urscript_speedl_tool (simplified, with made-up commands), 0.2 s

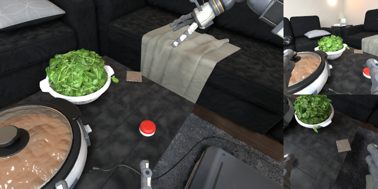R 162 274 620, -68 73 8, 11 -2 99, 126, tips 0 -75 146, 12 74 147, -12 74 147. L -24 322 101, -37 7 92, 92 13 36, 126, tips 0 75 145, 12 -74 147, -12 -74 147. Camera 585, 8 70 71, 99 -12 0

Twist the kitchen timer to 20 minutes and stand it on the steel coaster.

right: speedl(in_tool([0.002, -0.001, 0.003, 0.00, 0.00, 0.00]), a=5)
right: rq_move(0)
right: set_thumb([0.000, 0.005, 0.000])
right: set_index([0.000, -0.005, 0.000])
right: set_middle([0.000, -0.005, 0.000])
left: speedl(in_tool([-0.002, -0.002, 0.000, 0.00, 0.00, 0.00]), a=5)
left: rq_move(0)
left: set_thumb([0.000, -0.005, 0.000])
left: set_index([0.000, 0.005, 0.000])
left: set_middle([0.000, 0.005, 0.000])
